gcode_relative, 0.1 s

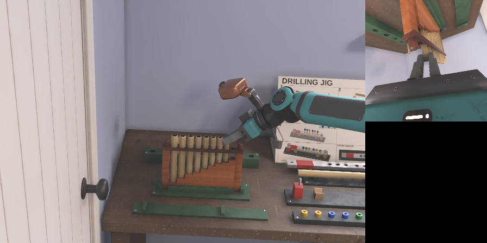R 650 -342 191, 75 -8 -66, 11 99 0, 14. Camera 376 1211 1008, 23 -87 -44, -96 -28 3

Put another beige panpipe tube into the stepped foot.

G91 G1 X-0.5 Y-0.3 Z-0.1 A0.1 B-0.4 C0.0 S28.6
